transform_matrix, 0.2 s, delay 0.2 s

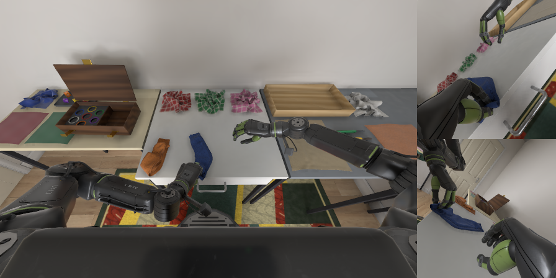R 444 -139 852, 12 47 -87, 21 85 49, 24, tips 15 27 124, 21 66 125, 4 67 125, -13 67 122, -27 68 110. L 296 47 794, 22 -7 -97, -92 33 -23, 5, tips 15 -44 125, 21 -62 126, 4 -65 125, -13 -49 122, -27 -49 109. Base. Head 0 55. Camera 93 -1 1362, 57 0 -82, 0 -100 0
right matrix: -0.970 0.215 0.117 0.444 0.245 0.845 0.475 -0.139 0.003 0.489 -0.872 0.852; gripper: 0.024; thumb: 0.015 0.027 0.124; index: 0.021 0.066 0.125; middle: 0.004 0.067 0.125; ring: -0.013 0.067 0.122; little: -0.027 0.068 0.110
left matrix: -0.334 -0.917 0.216 0.296 -0.942 0.326 -0.073 0.047 -0.004 -0.228 -0.974 0.794; gripper: 0.005; thumb: 0.015 -0.044 0.125; index: 0.021 -0.062 0.126; middle: 0.004 -0.065 0.125; ring: -0.013 -0.049 0.122; little: -0.027 -0.049 0.109
base: 0.000 0.000 0.000
head: -0.002 0.961

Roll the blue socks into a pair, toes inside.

right matrix: -0.970 0.215 0.117 0.445 0.245 0.845 0.475 -0.139 0.003 0.489 -0.872 0.851; ring: -0.012 0.067 0.122; little: -0.027 0.069 0.110
left matrix: -0.336 -0.941 -0.032 0.297 -0.942 0.336 0.016 0.046 -0.005 0.035 -0.999 0.795; gripper: 0.000; thumb: 0.016 -0.057 0.121; index: 0.021 -0.053 0.123; middle: 0.004 -0.060 0.124; ring: -0.013 -0.056 0.121; little: -0.027 -0.058 0.109
head: -0.004 0.961
